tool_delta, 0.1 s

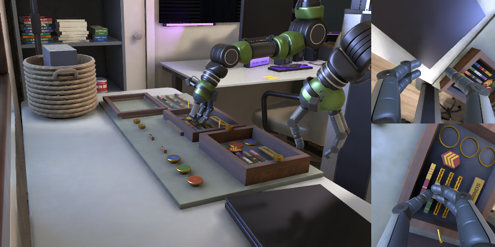R 50 398 1169, -15 95 27, 62 -13 77, 0, tips 0 -9 146, 12 5 145, -12 11 148. L 290 308 741, 0 100 0, -81 0 59, 47, tips 0 32 145, 12 -32 147, -12 -32 147. Base. Camera 1196, 1 33 94, 100 -2 0

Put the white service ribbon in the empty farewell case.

R499501500500500500505t500497500i500504500m500503499 L500500500500500500501t500500500i500500501m500500501 B500500500
